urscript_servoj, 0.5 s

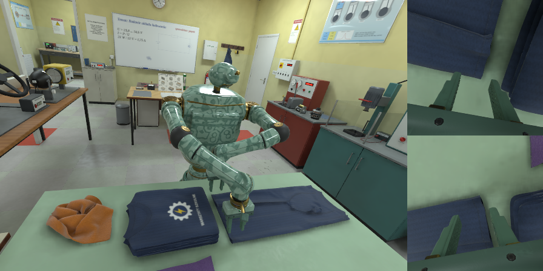R joints 95 3 -108 53 -107 78 29, 610 -21 847, 11 6 -99, 0 -100 -6, 45. L joints 101 2 -113 102 -117 83 76, 375 -26 844, 0 6 -100, 1 -100 -6, 45. Torso joints 291. Base. Camera 1044 -344 1459, -87 28 -41, 25 96 13
servoj([1.6571, 0.0452, -1.8917, 0.9334, -1.8669, 1.3592, 0.5136]) # right
rq_move(150) # right
servoj([1.7584, 0.0392, -1.9780, 1.7739, -2.0377, 1.4522, 1.3335]) # left
rq_move(151) # left
set_torso([0.291])
set_base([0.000, 0.000, 0.0000])

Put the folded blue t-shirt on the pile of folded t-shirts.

servoj([1.5505, 0.0059, -1.8975, 0.8245, -1.8780, 1.2757, 0.4955]) # right
servoj([1.6578, 0.0116, -2.0391, 1.6951, -2.0989, 1.3898, 1.3488]) # left
